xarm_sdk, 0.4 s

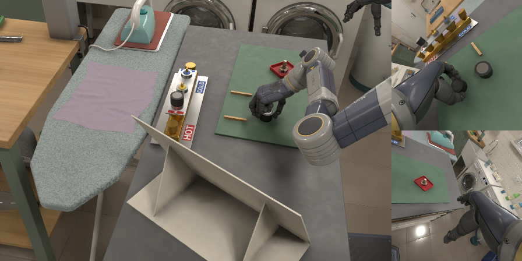R 467 -159 200, 0 0 -100, 100 0 0, 96, tips 15 -12 123, 21 106 124, 4 106 125, -13 107 122, -28 104 102. L 493 245 28, 0 0 -100, -78 -62 0, 36, tips 15 -19 124, 24 -70 125, 6 -69 126, -10 -41 66, -21 -39 60. Base. Camera -121 1122 893, 54 -51 -67, -67 -74 3
right.set_servo_cartesian([467.0, -159.4, 200.5, -179.9, 0.0, 90.0])
right.set_gripper_position(850)
right.move_thumb(15.0, -12.0, 123.1)
right.move_index(21.1, 105.6, 124.2)
right.move_middle(4.0, 106.3, 125.3)
right.move_ring(-12.5, 106.7, 121.6)
right.move_little(-28.1, 104.4, 102.2)
left.set_servo_cartesian([492.9, 244.6, 28.0, -179.9, 0.1, -51.5])
left.set_gripper_position(316)
left.move_thumb(15.2, -19.1, 124.2)
left.move_index(23.6, -70.1, 125.4)
left.move_middle(6.4, -69.3, 125.8)
left.move_ring(-9.7, -40.7, 65.5)
left.move_little(-21.4, -39.3, 59.6)
base.move(0.0, 0.0, 0.0)

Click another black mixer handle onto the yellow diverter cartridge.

right.set_servo_cartesian([466.9, -159.6, 200.4, -179.9, 0.0, 90.0])
left.set_servo_cartesian([494.7, 246.1, 35.0, -179.9, 0.1, -51.5])
left.set_gripper_position(136)
left.move_thumb(18.9, -57.8, 110.6)
left.move_index(21.4, -51.5, 119.4)
left.move_middle(5.5, -52.1, 117.7)
left.move_ring(-9.7, -40.7, 60.6)
left.move_little(-20.9, -39.3, 56.5)
